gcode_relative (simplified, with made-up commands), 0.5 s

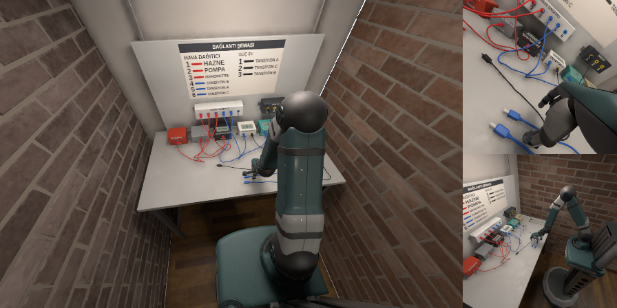R 489 -20 59, 1 5 -100, 99 -15 0, 37, tips 15 11 125, 15 83 125, 6 43 75. Base. Head -7 50. Camera 17 164 811, 64 -8 -77, -12 -99 0

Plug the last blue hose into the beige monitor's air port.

G91 G1 X3.4 Y1.6 Z0.3 A-2.4 B0.5 C3.9 S35.7
M100 (thumb) -0.8 3.6 0.0
M100 (index) 0.0 -2.6 0.0
